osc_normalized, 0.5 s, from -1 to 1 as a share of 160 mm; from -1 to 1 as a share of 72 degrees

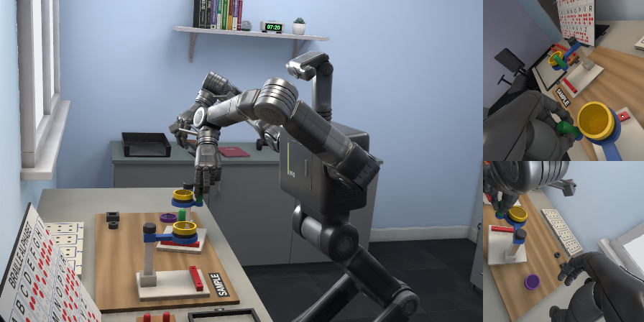R 370 -244 260, 1 0 -100, 94 34 0, 40, tips 15 19 124, 24 74 125, 6 74 125, -10 40 66, -21 39 60. L 429 21 181, 0 4 -100, -34 -94 -4, 0, tips 19 -36 122, 27 -61 127, 5 -42 118, -10 -43 55, -22 -42 51. Base. Camera 973 1408 669, -42 -87 -25, -91 41 7

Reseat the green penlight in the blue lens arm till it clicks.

[0.014, 0.001, -0.005, 0.000, 0.000, 0.000, 0.16, 0.000, 0.000, 0.000, 0.000, 0.000, 0.000, 0.000, 0.000, 0.000, 0.000, 0.000, 0.000, 0.000, 0.000, 0.000, -0.015, 0.000, 0.082, 0.000, 0.000, 0.000, 1.00, -0.009, 0.047, 0.029, 0.004, -0.021, 0.014, 0.004, -0.018, 0.014, 0.000, 0.000, 0.000, 0.000, 0.000, 0.000, 0.000, 0.000, 0.000]
